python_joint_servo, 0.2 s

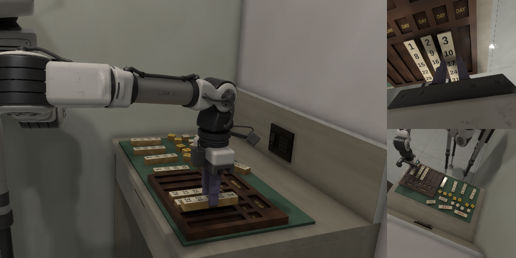R joints 100 108 -89 117 106 -82 15, 570 -279 65, 0 0 -100, 1 -100 0, 24. Torso joints 520. Camera 240 -971 437, 36 89 -28, 93 -36 5
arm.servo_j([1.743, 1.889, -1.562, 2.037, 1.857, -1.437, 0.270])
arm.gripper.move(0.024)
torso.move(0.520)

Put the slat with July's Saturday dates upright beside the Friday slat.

arm.servo_j([1.738, 1.882, -1.571, 2.039, 1.847, -1.431, 0.274])
arm.gripper.move(0.015)
